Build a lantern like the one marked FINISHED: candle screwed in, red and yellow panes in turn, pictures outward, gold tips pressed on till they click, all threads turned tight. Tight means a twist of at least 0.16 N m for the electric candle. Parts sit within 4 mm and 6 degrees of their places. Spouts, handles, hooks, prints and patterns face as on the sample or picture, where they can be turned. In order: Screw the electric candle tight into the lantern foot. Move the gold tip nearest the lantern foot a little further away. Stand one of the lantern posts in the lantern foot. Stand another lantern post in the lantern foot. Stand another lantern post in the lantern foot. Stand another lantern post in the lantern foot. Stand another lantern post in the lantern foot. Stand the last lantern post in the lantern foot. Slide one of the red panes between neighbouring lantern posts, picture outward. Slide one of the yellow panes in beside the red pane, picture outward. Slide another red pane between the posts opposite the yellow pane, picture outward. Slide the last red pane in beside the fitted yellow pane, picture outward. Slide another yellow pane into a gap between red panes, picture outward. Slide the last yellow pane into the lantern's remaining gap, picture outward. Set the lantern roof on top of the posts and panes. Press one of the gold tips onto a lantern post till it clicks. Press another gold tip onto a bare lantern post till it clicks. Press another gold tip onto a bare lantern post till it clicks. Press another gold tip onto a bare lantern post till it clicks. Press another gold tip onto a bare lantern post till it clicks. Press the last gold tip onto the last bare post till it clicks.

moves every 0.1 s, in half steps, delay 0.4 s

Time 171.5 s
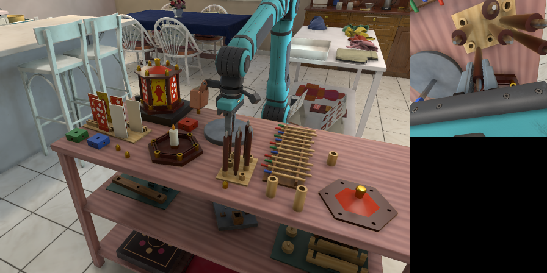C531 R522614452500600500454500411016

R386468485500456500500
R377484491500454500500
R377494499500452500500
R378500510500450502500
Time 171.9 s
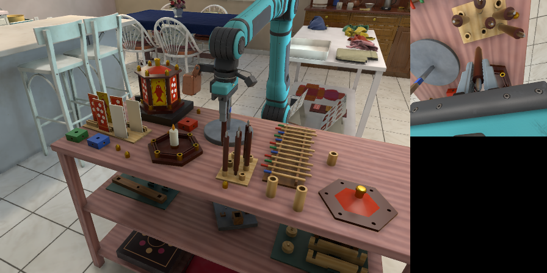C531 R515601451500600500463500407016

R383500523500450502500
R387500534500452502500
R392500548500452502500
R397500559500452502500
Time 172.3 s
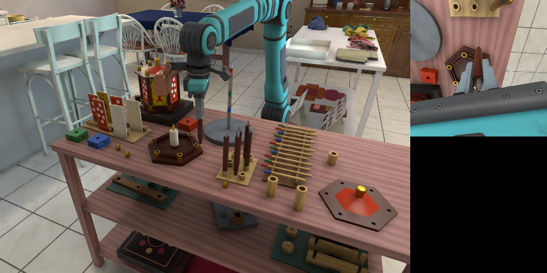C531 R495598449501600500489500401016

R401500570500450502500
R405502578500452500500
R410508583500452500500
R424520576500460500500
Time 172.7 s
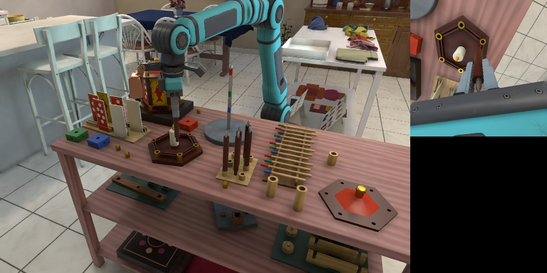C531 R476599455500600500517500401016

R447534559500470502500
R468536538500482502500
R485524519
hold
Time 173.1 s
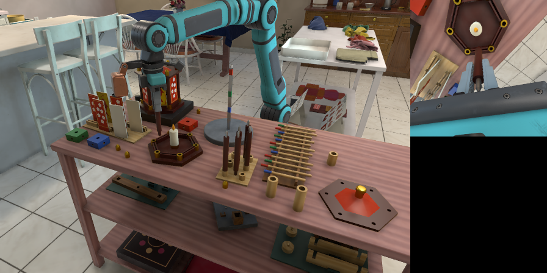C531 R460600467501600500543499410016

hold
hold
hold
hold
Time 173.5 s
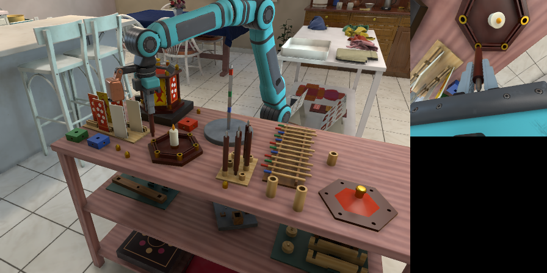C531 R454606473500600499553499415016

R504496501
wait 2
R504504499
R504512499
R504520499
R504522501
R503522503
R501520502
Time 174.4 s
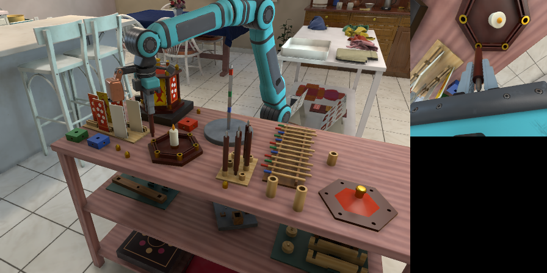C531 R454606473500600499553499415016

hold
R502506500
hold
hold
